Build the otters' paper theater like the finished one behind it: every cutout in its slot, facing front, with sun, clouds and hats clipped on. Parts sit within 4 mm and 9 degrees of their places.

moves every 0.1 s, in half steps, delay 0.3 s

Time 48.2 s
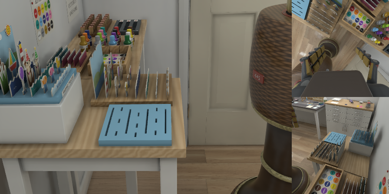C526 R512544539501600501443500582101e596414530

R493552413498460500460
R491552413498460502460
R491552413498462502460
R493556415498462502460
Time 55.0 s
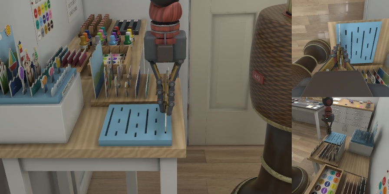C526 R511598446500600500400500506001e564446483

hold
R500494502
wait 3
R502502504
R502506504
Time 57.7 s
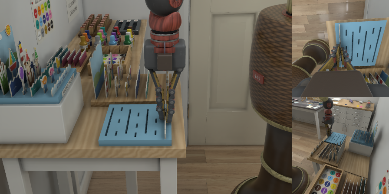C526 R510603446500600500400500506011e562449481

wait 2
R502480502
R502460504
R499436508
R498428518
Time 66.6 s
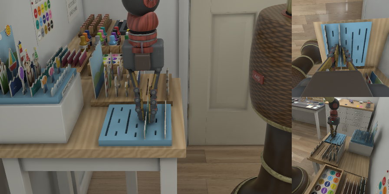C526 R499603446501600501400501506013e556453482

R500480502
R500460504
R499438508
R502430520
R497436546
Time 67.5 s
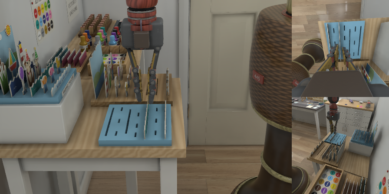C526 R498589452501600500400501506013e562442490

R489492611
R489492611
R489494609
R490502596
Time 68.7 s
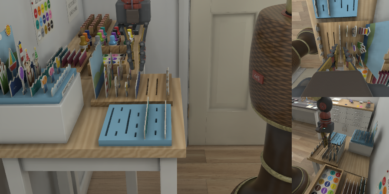C526 R492591498501600500400501505013e558440512

R502512500
R502528500
R504538502
R500532502
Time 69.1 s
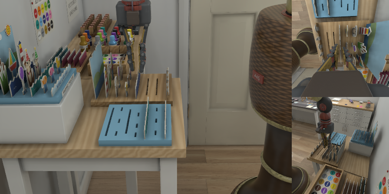C526 R492591498501600500400501505013e557441512

R502522502
R500510500
R502502500
hold
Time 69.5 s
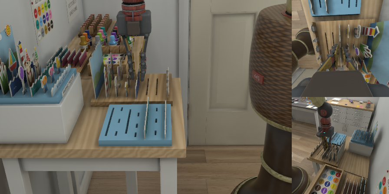C526 R493599498501600501400501505013e554445511

R502498502
R500496502500502500487
hold
hold
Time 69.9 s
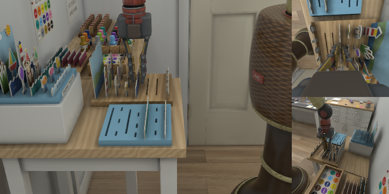C526 R493599498501600501400501505013e553445511

hold
hold
hold
hold
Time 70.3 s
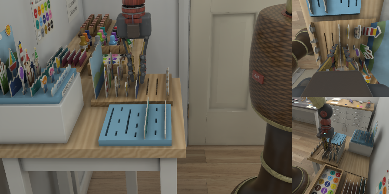C526 R492599498501600501400501506011e553445511

hold
hold
hold
hold
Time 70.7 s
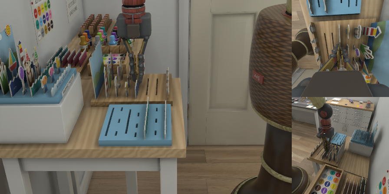C526 R492599498501600501400501506002e553445511

hold
R502480502
R502460496
R499446474
R497448445
R493464415
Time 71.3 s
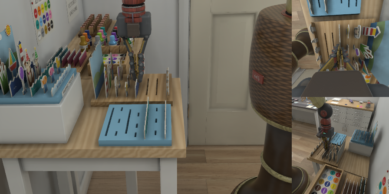C526 R492596498501600501400501506001e555443511

R491478395
R490488382
R490490382
R492490385
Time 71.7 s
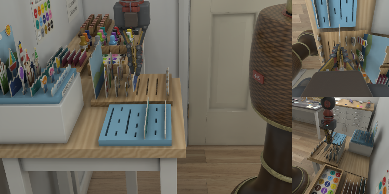C526 R491589483501600501400501506001e558441504

R491492389
R492504399
R492516417
R495526447
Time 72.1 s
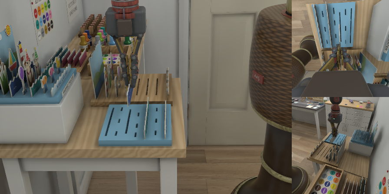C526 R489588459501600502400501506001e557445492

R498528478
R500522498
R502512504
hold
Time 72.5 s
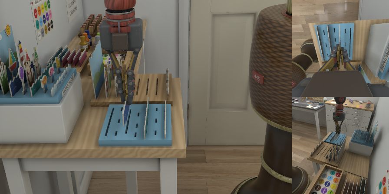C526 R487593446501600501400501506001e554452485

hold
hold
hold
hold
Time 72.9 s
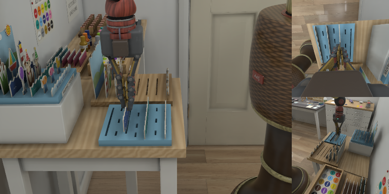C526 R487595447501600501400501506001e554453485

hold
hold
hold
R502496504
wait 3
R502500502
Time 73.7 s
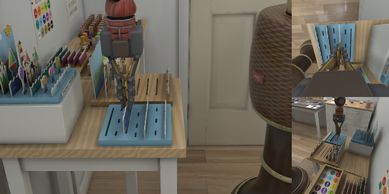C526 R487595447501600501400501506001e554453485

R502504500
R502508500
R502508502
R502508502
R500506502
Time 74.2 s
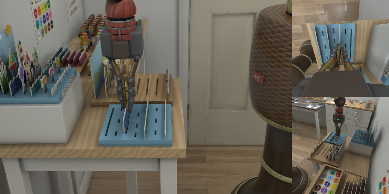C526 R487596447501600501400501506001e553454484

R500506502
R502508502498500500500
R502506502
R502504502
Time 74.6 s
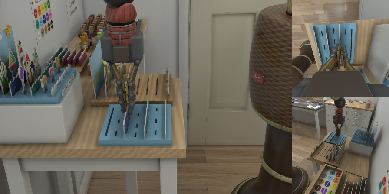C526 R487598447501600501400501506001e552455484

hold
hold
hold
R502498502500500500510
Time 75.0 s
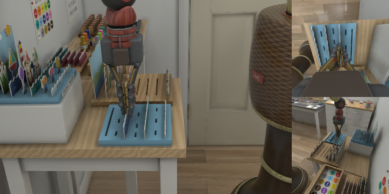C526 R487599447501600501400501506001e552456484

R502498502500500500507
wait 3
R502496502
hold
hold
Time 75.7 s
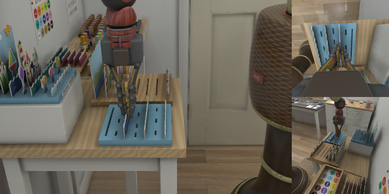C526 R487600447501600501400501506012e552456484

hold
hold
hold
hold
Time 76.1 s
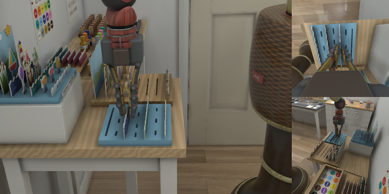C526 R487600447501600501400501506013e552456484

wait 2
R502478502
R502458504
R499430508
R498418518
R489418545
